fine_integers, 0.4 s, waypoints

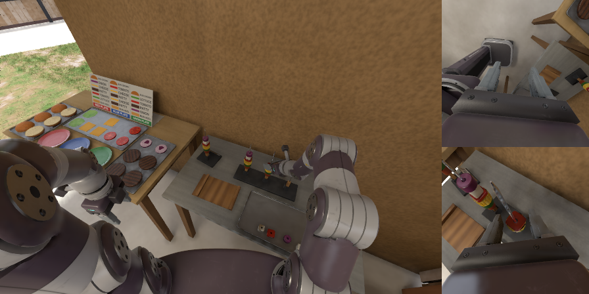R 580 -256 175, 66 24 -71, 35 -94 1, 55. L 245 310 382, 0 0 -100, 100 -9 0, 60. Base. Camera 22 1 906, 68 1 -73, 1 -100 0
58025,-25551,17467,-27422,-5019,-11398,5538,24537,31041,38191,-23204,-21151,66,5994,0,0,0

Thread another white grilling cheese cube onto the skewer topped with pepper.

52931,-26752,17608,-27052,-5879,-11229,5538,24489,31025,38207,-23207,-21156,61,5994,-1,-15,4
